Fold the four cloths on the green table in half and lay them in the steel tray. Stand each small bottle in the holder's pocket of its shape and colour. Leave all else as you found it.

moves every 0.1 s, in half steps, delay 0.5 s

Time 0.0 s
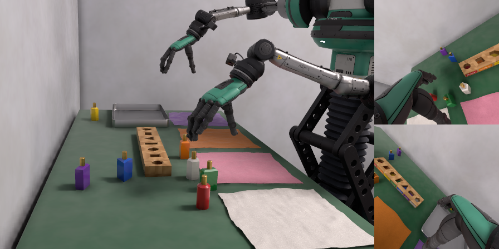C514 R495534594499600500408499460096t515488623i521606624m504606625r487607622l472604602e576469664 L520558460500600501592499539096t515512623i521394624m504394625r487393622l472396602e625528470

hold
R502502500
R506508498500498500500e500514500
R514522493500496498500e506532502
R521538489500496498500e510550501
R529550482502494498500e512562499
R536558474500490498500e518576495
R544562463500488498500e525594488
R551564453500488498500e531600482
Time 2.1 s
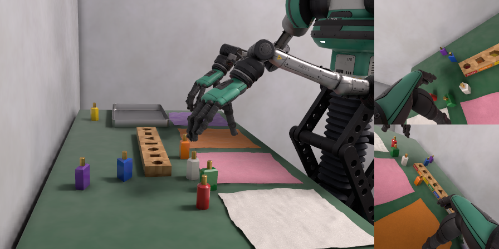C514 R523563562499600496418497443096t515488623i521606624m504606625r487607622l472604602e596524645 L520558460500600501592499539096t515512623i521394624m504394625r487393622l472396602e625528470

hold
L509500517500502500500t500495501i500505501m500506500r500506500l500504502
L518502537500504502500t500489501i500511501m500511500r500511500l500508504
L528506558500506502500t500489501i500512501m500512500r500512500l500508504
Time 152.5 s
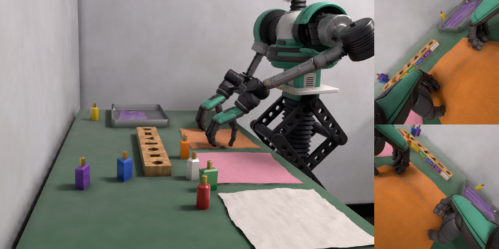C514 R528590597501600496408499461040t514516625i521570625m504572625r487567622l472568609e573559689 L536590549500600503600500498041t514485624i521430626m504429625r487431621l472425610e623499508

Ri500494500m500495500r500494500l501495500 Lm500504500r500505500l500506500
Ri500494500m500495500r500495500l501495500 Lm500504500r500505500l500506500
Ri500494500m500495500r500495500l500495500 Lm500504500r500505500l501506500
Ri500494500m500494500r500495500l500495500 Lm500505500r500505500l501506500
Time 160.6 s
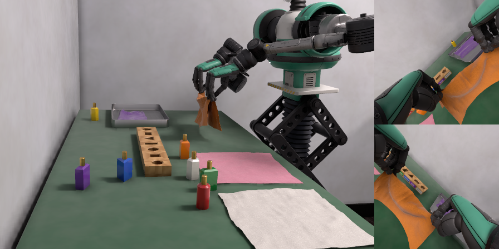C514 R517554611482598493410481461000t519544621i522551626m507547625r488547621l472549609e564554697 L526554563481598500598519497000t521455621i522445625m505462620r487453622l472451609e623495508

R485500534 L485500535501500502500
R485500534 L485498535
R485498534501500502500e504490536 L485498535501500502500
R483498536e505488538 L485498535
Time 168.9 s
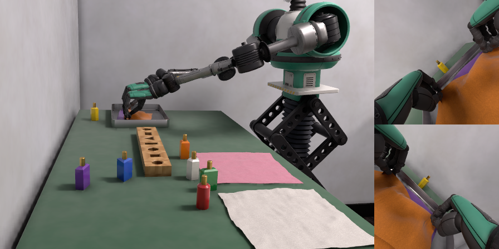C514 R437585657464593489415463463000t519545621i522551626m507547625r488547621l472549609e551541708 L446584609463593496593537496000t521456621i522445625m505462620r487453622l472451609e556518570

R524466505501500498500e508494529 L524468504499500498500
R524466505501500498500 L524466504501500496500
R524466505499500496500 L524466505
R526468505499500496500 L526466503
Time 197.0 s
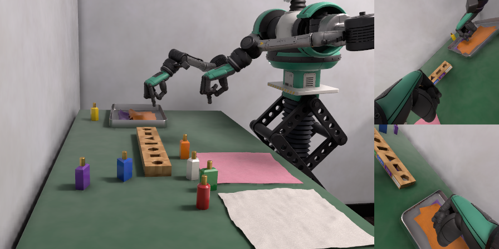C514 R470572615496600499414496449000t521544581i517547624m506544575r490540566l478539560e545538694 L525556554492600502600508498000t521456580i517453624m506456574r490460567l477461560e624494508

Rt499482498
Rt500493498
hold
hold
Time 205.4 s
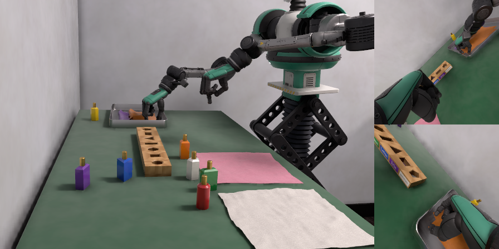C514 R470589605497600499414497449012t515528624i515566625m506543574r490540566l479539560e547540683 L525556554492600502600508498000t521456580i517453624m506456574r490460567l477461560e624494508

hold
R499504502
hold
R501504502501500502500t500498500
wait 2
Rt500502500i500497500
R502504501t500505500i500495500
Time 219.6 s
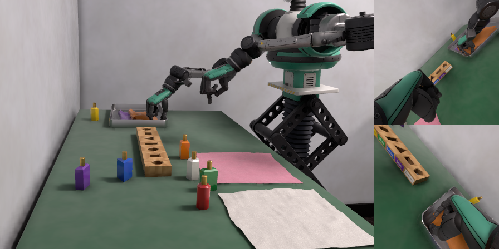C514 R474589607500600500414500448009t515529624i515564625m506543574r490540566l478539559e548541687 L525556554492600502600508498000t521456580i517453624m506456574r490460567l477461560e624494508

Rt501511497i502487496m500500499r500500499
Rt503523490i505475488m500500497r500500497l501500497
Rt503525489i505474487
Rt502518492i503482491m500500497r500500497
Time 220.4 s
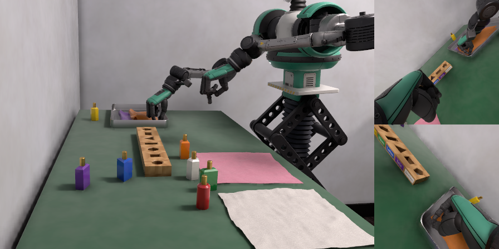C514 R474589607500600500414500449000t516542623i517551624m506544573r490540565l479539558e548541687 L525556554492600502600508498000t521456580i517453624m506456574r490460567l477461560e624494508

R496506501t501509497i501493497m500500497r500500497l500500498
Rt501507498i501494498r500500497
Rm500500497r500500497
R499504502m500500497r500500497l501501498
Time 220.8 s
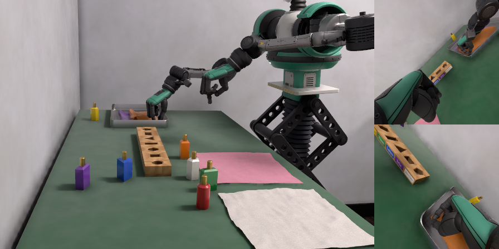C514 R474589607500600500414500448000t515540623i517552624m506543572r491540563l479539557e548541686 L525556554492600502600508498000t521456580i517453624m506456574r490460567l477461560e624494508

Ri501496498m500500497l501501498
Rt501504499i501497499m500500497r500501497l501501498
Rt501503499i500498499m500500497l500500498
Rm500501498l500501499
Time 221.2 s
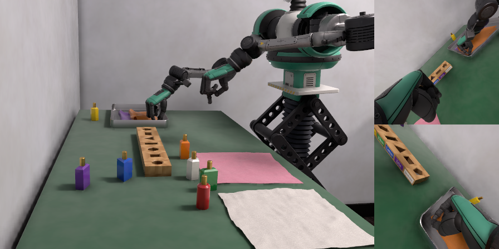C514 R474589607500600500414500448000t515541623i517551624m506543570r490540562l479539556e548541686 L525556554492600502600508498000t521456580i517453624m506456574r490460567l477461560e624494508

Rr500501499
hold
R499500502t501504499
R499496502i501496499
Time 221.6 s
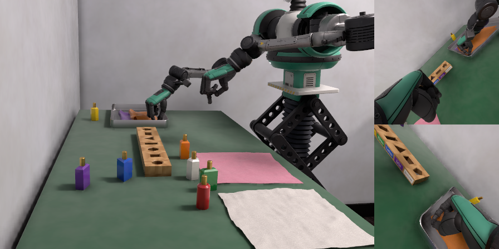C514 R474589607500600500414500448000t515541623i517552624m506544567r490541559l479540554e548541686 L525556554492600502600508498000t521456580i517453624m506456574r490460567l477461560e624494508

R500492500t501505499m500500499r499501499l500500499
R500490500t501504499
R500492500t500497501i499504501m500499505r500499504l501499504
Rl500499504
Ri499503501r500499504
Rm500500502r500500502l500500502
Rt500498500i500502500m500500502r500500502
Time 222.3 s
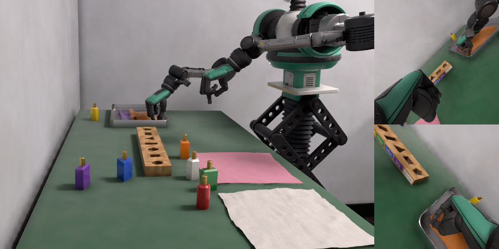C514 R474589607500600500414500449000t515541623i517552625m506545565r490542558l479541553e548541686 L525556554493600502600508498000t521456580i517453624m506456574r490460567l477461560e624494508

R500498500t500492500i499507500m500500502r500500502l500500502
R500496500t500487500i499512500m500500502r500500502
R500492500t500483500i499516500m500500502r500500502
R500488500t500483500i499517500m500500502l500500501
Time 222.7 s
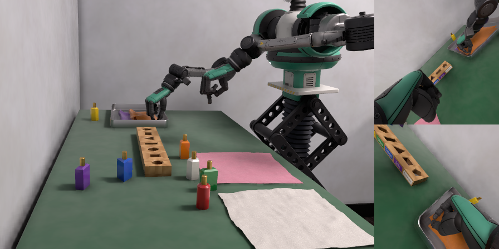C514 R474588607500600500414500449000t515538624i516556626m506544570r490541562l478540556e548541686 L525556554492600502600508498000t521456580i517453624m506456574r490460567l477461560e624494508

R501480502t500488500i500512500r500499501
R501470502l501499501
R505462503r500500501
R513456502
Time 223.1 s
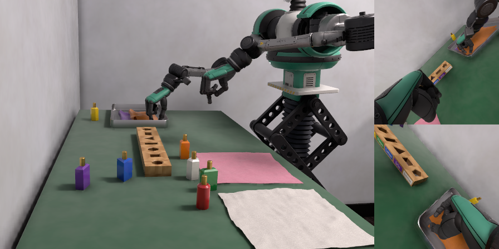C514 R474587607500600500414500449010t515529624i515565626m506544572r490541564l478540558e548541686 L525556554492600502600508498000t521456580i517453624m506456574r490460567l477461560e624494508

R524454505499502502500
R534456511499504502500
R544464515499506502500
R552470514498506501500
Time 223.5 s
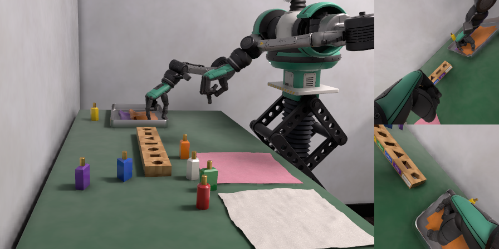C514 R474582607500600500414500449032t515515624i515579626m506544574r490540566l478540559e547540687 L525556554492600502600508498000t521456580i517453624m506456574r490460567l477461560e624494508

R556472515498506501500e514510534
R559472516498504501500
R559472516498504501500
R557472517499506502500
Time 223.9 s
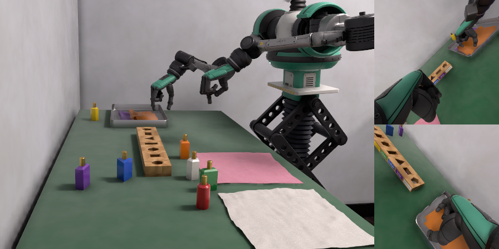C514 R479573609498600499413498450032t515514624i515579626m506544574r490540566l479539559e547540691 L525556554492600502600508498000t521456580i517453624m506456574r490460567l477461560e624494508

R557472517499506502500
R558472515498506501500
R559472516500506500500
R556472515500506500500
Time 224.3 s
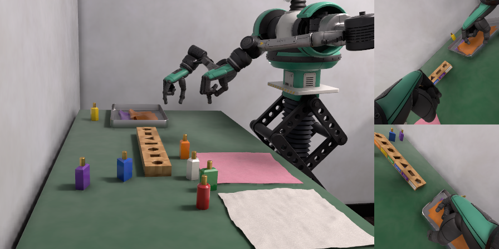C514 R491567612497600497411496454032t515514624i515579626m506544574r490540566l479539559e551543698 L525556554492600502600508498000t521456580i517453624m506456574r490460567l477461560e624494508

R548476513498504501500
R534482511
R520490505500502500500
hold
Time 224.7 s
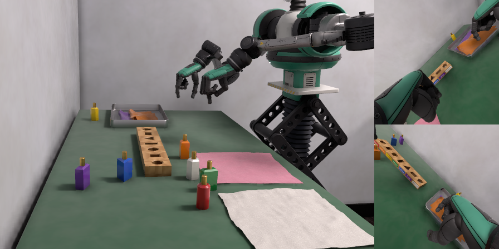C514 R504560616495600496409493458032t515514624i515579626m506544574r490540566l479539559e554546703 L525556554493600502600508498000t521456580i517453624m506456574r490460567l477461560e624494508

hold
R498500501
hold
Lt500500505i499493502m500500502
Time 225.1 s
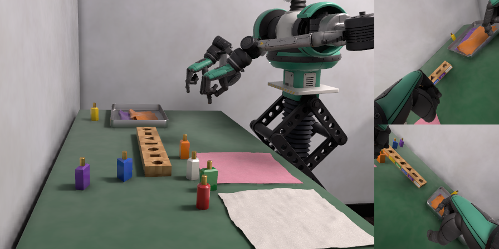C514 R513556618494600495408492461032t515514624i515579626m506544574r490540566l479539559e557547705 L525556554492600502600508498000t521456580i517453624m506456574r490460567l477461560e624494508

Lt499505524i498481504m499499517r499501509l501502503
Lt496526541i501458503m498480539r498493535l501503521
Lt495550537i502452499m498456546r497467552l498481544
Lt496550519i503464497m499446532r497441543l493446542
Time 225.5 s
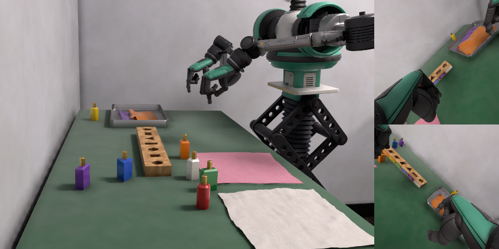C514 R513556618494600495408492461032t515514624i515579626m506544574r490540566l479539559e557547705 L525556554492600502600508498000t521456580i517453624m506456574r490460567l477461560e624494508

Lt498530503m500461512r498446520l492437520
Lt499513497i503487496m500478500r501469502l498457499
Lm500489499r501485498l500480493
Lr501492499
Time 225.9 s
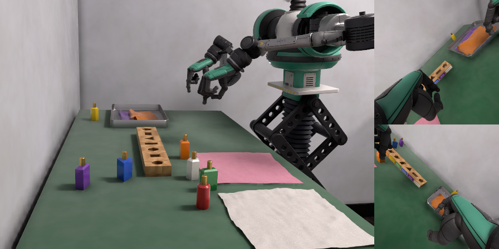C514 R513556618494600495408492461032t515514624i515579626m506544574r490540566l479539559e557547705 L525556554492600502600508498017t518469614i516426629m505448605r490459591l479465574e624494508

Ll500496498
Rt500498500i500504500m500500503
Rt500490501i502512501m499501518r500497509l500499504
Rt500481500i504520500m498520540r499506534l501499523
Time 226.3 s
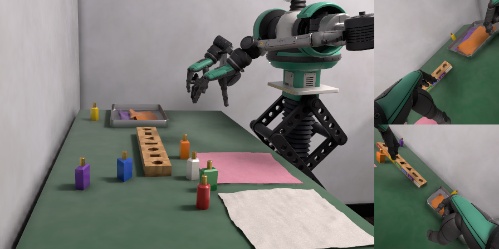C514 R513556618494600495408492461032t515514624i515579626m506544574r490540566l479539559e557547705 L525556554492600502600508498096t515510624i520401626m504398625r487400623l472401605e624494508

Rt500478499i505520499m498550546r496541553l497521545
Rt500483498m499559531r498565543l491555541
Ri502507498m500536511r498558519l492559520
Rm500520500r500527501l495542498
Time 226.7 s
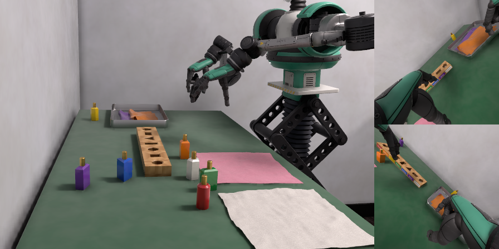C514 R513556618494600495408492461034t515513624i515581626m506543576r490540567l479539560e557547705 L525556554492600502600508498096t515512623i521399626m504394625r488394622l472396602e624494508

Rr500511498l500518493
Rl501509496
Rl501504498
Rr500501500l501501500 B500504500
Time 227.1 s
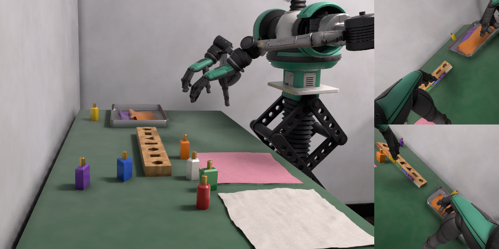C514 R513556618494600495408492461095t515489623i520603625m504595626r488588623l473574610e557547705 L525556554492600502600508498096t515512623i521399626m504394625r488394622l472396602e624494508

Rl500501500 B500511500
B500519500
B500527500
B500534500
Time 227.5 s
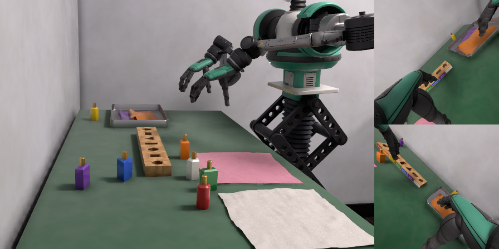C514 R513556618494600495408492461096t515488623i521606624m504606626r487607621l472604602e557547705 L525556554492600502600508498096t515512623i521399626m504394625r488394622l472396602e624494508

B499539499
B499544499
B500548500
B500552500
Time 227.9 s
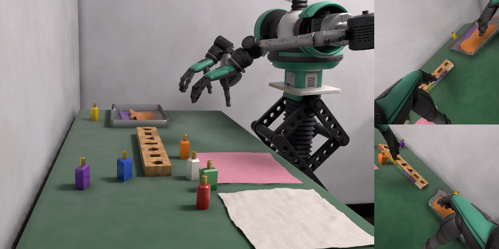C514 R514556613494600495408492461096t515488623i521606624m504607626r488607622l472604603e558547701 L526556549493600501600507498096t515512623i521399626m504394625r488394622l472396602e624494504

B500554500
B499556499
B499556500
B500556500
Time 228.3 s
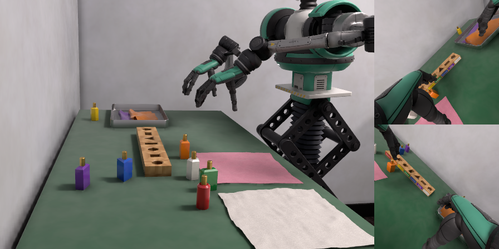C514 R518556596494600495408492461096t515488623i521606624m504607626r488607622l472604603e561547685 L529556532493600501600508497096t515512623i521399626m504394625r488394622l472396602e628494488

B500554500
B500551499
B500548499
B500543500
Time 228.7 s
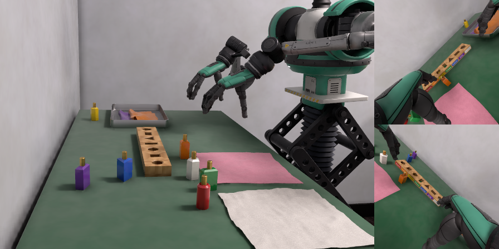C514 R522556572494600495408492462096t515488623i521606624m504607626r488607622l472604603e566547662 L534556509493600502600507497096t515512623i521399626m504394625r488394622l472396602e632494465

B499538500
B499531500
L499498504500500500500 B500525500
L499498504 B500518500
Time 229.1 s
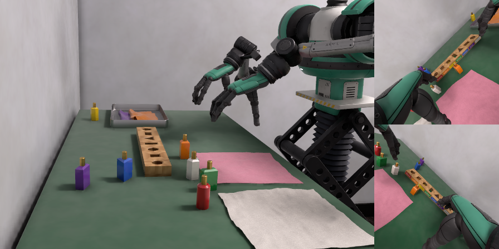C514 R527556550494600495408492462096t515488623i521606624m504607626r488607622l472604603e570547639 L538556486492600502600508497096t515512623i521398626m504394625r488394622l472396602e636494442

R499500504 B500510500
hold
hold
hold
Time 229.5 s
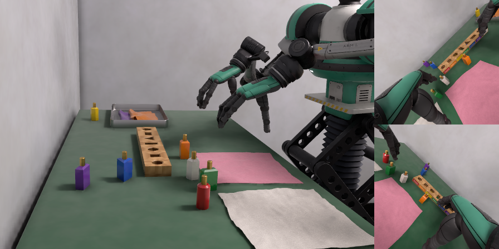C514 R530556535494600496408492462096t515488623i521606624m504607626r488607622l472604603e574547623 L541556471492600502600508497096t515512623i521398626m504394625r488394622l472396602e640494426

hold
hold
hold
hold
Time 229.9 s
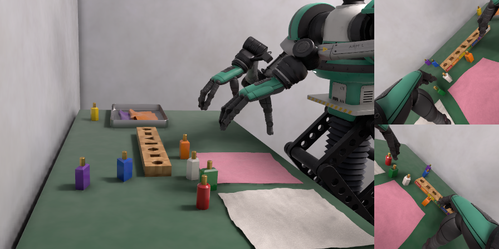C514 R531556531494600495408492462096t515488623i521606624m504607626r488607622l472604603e575547618 L542556467492600502600508497096t515512623i521398625m504394625r488394622l472396602e641494421

hold
hold
hold
hold
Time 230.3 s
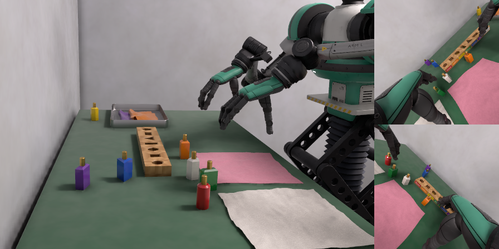C514 R530556531494600495408492462096t515488623i521606624m504607626r488607622l472604603e575547618 L542556468492600502600508497096t515512623i521398625m504394625r488394622l472396602e641494421

hold
hold
hold
hold
hold
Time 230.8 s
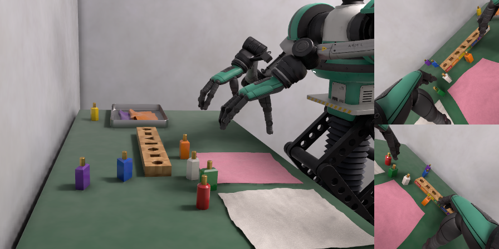C514 R530556532494600495408492462096t515488623i521606624m504607626r488607622l472604603e575547618 L542556468492600502600508497096t515512623i521398625m504394625r488394622l472396602e641494421

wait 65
R502500499t500503501i500498501m500499500r500499500l500499501 L500500500t500498501i500501500m500501500
R505508496500502500500t500511502i500489502m500494500r500494500l500495503 L503508503t500489502i500506501m500506500r500506500l500504502
R511518495499506498500t500516501i500484501m500488499r500488500l500491505 L507518508501498498500t500483501i500510500m500512500r500511500l500508504
R516528491499508496500m500489500r500488500l500492504 L512528511503496497500i500507499m500512500r500511500
R522538489499510496500t500509499i500491499m500488500r500488500l500491504 L515538514503494497500t500490500m500512500r500511500
R525542486497512497500t500510500i500490500m500488500r500488500l500491502 L515542516503494497500t500490500i500507499m500512500r500511500l500506503
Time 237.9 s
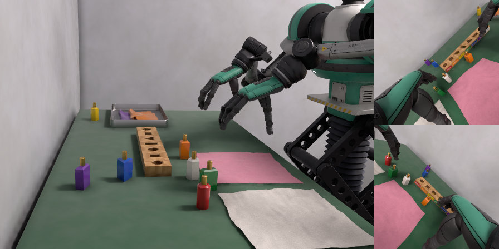C514 R530556532494600495408492462096t515488623i521606624m504607626r488607622l472604603e575547618 L542556468492600502600508497096t515512623i521396625m504394625r488394622l472396602e641494421

R525540486497512497500t500507500i500494500m500488500r500488500l501489501 L513540517503496495500i500511500m500512500r500511500l501510503
R523540487498510494500t500506500i500494500m500495500r500495500l500495500 L513540517503496495500i500511500m500505500r500510500l501512503
R524542489498510494500t500504500m500495500r500495500l500496500 L515542516503494495500t500497500i500505500m500505500r500505500
R523540487497512497500t500504500i500497500m500499500 L515540514503494497500i500501500m500501500r500503500l500505500
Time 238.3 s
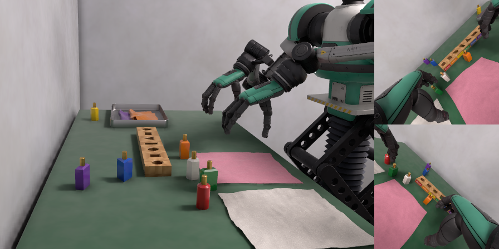C514 R533559530495600495407493465076t515503625i521591625m504596625r488596622l472595607e576549617 L543559469494600503600506499076t515497624i521408626m504404625r488404622l472402606e640494421

R523540487497512497500t501514498i500492499m500496499 L512540513503496497500t501488498i500505499m500504499
R518540491499508496500t500502500i500499500m500499500 L512540511503496497500t500499500i500501500m500501500
R513540494499506496500t500497500m500499500 L509538508503496497500t500502500m500501500
R509536495 L504534507
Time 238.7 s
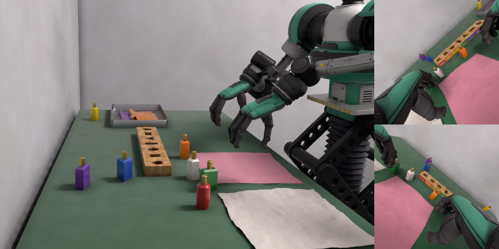C514 R538568527498600494404496473056t515511624i521582625m504583625r488583622l473584609e581553615 L546568473497600505600503503055t515487624i521418625m504418625r488417622l473413609e637496421

R506532498500502500500e504502505 L503532503
R500526500 L502528499
R500524500 L500526500
R501520502 L501522502
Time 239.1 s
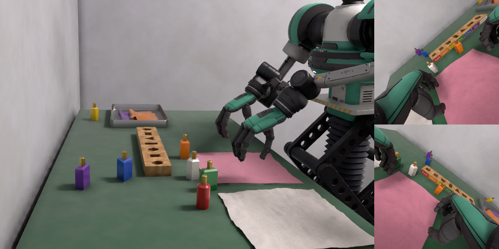C514 R543577525500600492402498480042t515521623i521576625m504580625r488580622l472582609e586556613 L549577475499600507600500507044t516480624i521422625m504421625r488420622l473418609e635499421

R501518502 L500520500
R500516500 L500516500
R500516500 L500516500
R500514500 L502514499e488500503
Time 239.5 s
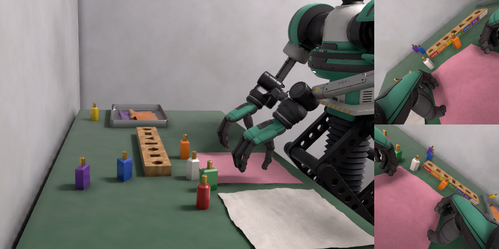C514 R544584524500600492402499482050t515514624i521579625m504580625r488580622l472582609e587557614 L550584476500600508600499508050t515485624i521421625m504420625r488420622l473418609e633501422

R500510500 L500510500
hold
hold
hold
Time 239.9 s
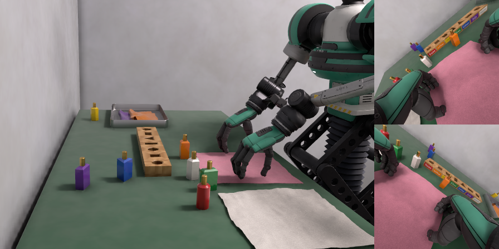C514 R544589524500600492402499482050t515514624i521579625m504580625r488580622l472582609e589557615 L550589476500600508600500508050t515485624i521421625m504420625r488420622l473418609e631503422

Rt500505500i500495500m500496501r500495500l500495500 Lt500495500i500505500m500504500r499505500l500505500
L502506499
Rr500495500l500495500 Li500505500m500505500r500506500
Rt500504500i500496500m500495500r500495500l500495500 Lt500495500i500505500m500504500r500506500l500504500
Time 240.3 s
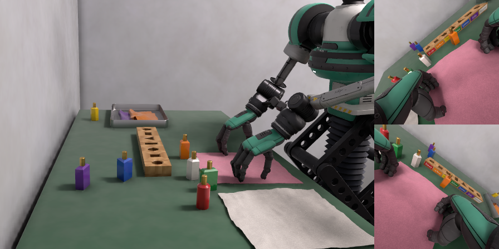C514 R544590524500600492402498482050t515514624i521579625m504580624r488580622l472582609e589557615 L550590476500600508600500508050t515486624i521421625m504421625r488420622l473418609e630503423

R502508499t500503500i500496500m499500500r500495500l500495500 Li500505500m500504500r500506500l500505500
Rt500503500i500496500r500495500l500495500 L500506500t500495500i500505500m500504500r500506500
Rt500503500i500496500r500495500l500495500 Li500505500m500504500r500506500l500505500
Rt500504500i500496500r500495500l500495500 Lt500494500i500505500m500504500r500506500l500505500
Ri500496500m500501500r500495500l500495500 Li500505500m500504500r500506500l500505500
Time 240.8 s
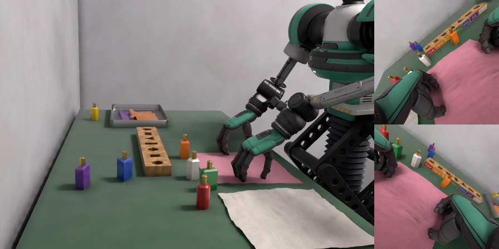C514 R543590524499600492402498482042t515519624i521574625m504578625r488574622l472576609e589557615 L550590476500600508600500508045t515485624i521426625m504424625r487426622l473423609e630503423

Rt500504500i500496500r500495500l500495500 Lt501493500i500505500m500504500r500506500l500505500
Rt500505500i500496500r500495500l500495500 Lt501498500i500506500m500504500r500506499l500505500
Ri500496500m500501501r500495500l500495500 Li500506500m500504501r500506499l500505500
Rt500505500i500496500r500495500l501495500 Li500506500m500504501r500506500l500505500
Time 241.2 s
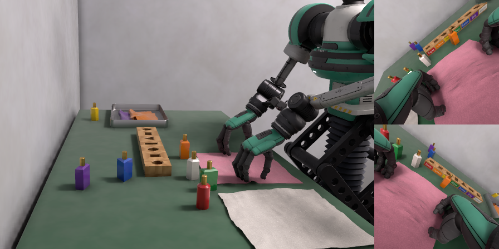C514 R544590524499600492402498482038t515521624i521569625m504579625r488568622l472569609e589557615 L550590476500600508600499508039t514484624i521432625m504428625r487434622l473429609e630503423

Rt500506500i500496500r500495500l501494500 Li500506500m500505500r500505500l500505500
Rt500506500i500495500r500495500l500495500 Li500506500m500505500r500505500l500505500
Rt500502499i500495500r500495500l500495500 Li500507500m500506500r500506500l500505500
Ri500495500r500495500l500495500 Li500507499r500505500l500505500
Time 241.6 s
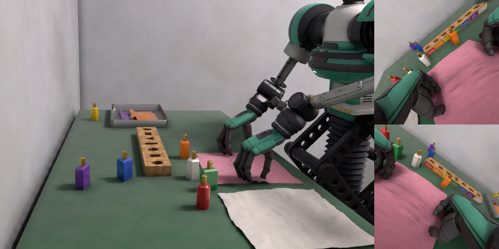C514 R544590524500600492402499482034t515523624i521564625m504580624r488562622l472563609e589557615 L550590476500600508600499508033t514484625i521439626m504432625r487441622l472436609e630503423

Ri500495500r500495500l500494500 Li500507498m500501500r500505500l500506500
Rt500501500i500495500r500494500l500495500 Lt501479496i500508496m500504498r500499500l500503500
Ri500495500 Lt503464490i499514493m500508496
Ri500494499 Lt504456483i498517491m500512495
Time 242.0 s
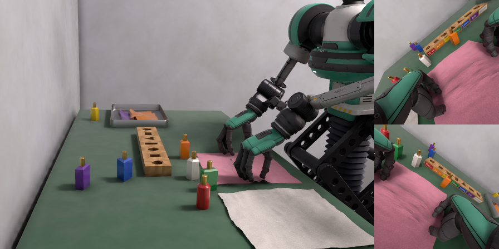C514 R544590524500600492402499482030t515524625i521558625m504580625r488555622l472556609e589557615 L550590476499600508600500508028t515484625i521445626m504436626r487448622l472442609e629503423

Rt500503500i500498500m500500501r500506500l500503500 Lt504467486m500510497r500501500l501502500
Rt502518496i500492497m500496500r500512500l500512500 Lt504466485i499517492m501508498r500503500l500503500
Rt503532489i499485493m500491499r500510500l500511500 Lt504465484i498517491m501506499l500503500
Rt505538483i498481490m501487498r500505500l500506500 Lt504464483m500505499
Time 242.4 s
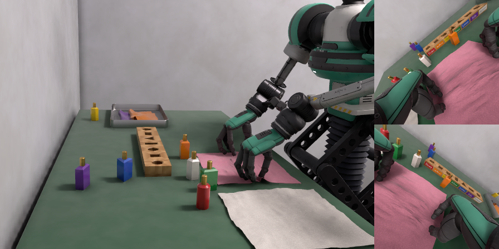C514 R544590524500600492402498482026t515525624i521552626m504579625r488549622l472550610e589557615 L550591476499600508600500508012t515474624i521456623m504439625r487451622l472448609e630503423

R502506501m501488498r500499500 Lt504462482m500505499
Rt506527486i498480489m500492499l500498500 Lm500505499
Rt506526487m500495499r500496500l501497500 Lt504462482i497518490
Rm500496499l501496500 Lt504461482m500504499
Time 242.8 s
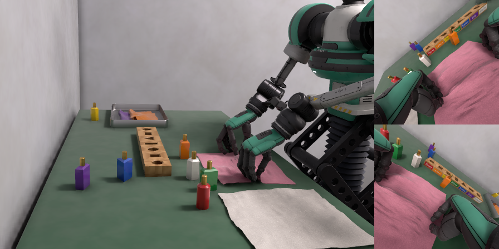C514 R544590524500600492402498482013t516534623i521545624m504579625r488556622l472556609e589557615 L550590476499600508600500508001t516469623i521456623m505450621r487452622l472450609e630503423

Rt504485508i501506503m500503503 Lm500504498
Rt504487508i501506503m500501503r500494500l500494500 Lt504461481m500505498
Rt504491506m500499502l500494500
Rt504496504r500494500l500494500
